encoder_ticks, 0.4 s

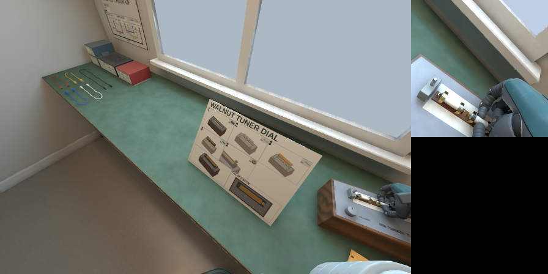R joints 95 140 -110 112 69 -40 19, 169 -609 908, 1 0 -100, 77 -63 1, 0, tips 18 36 104, 20 55 107, 7 45 63, -10 43 56, -22 42 51. Torso joints 711. Base. Camera 124 -22 1433, 66 -17 -73, -26 -97 0
3127,3646,799,3320,2827,1594,2266,0,18,36,104,20,55,107,7,45,63,-10,43,56,-22,42,51,711,0,0,2048

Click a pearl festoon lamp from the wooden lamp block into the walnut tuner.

3114,3651,820,3334,2834,1582,2270,0,19,43,102,21,48,104,7,45,63,-10,42,56,-22,42,51,711,0,0,2048
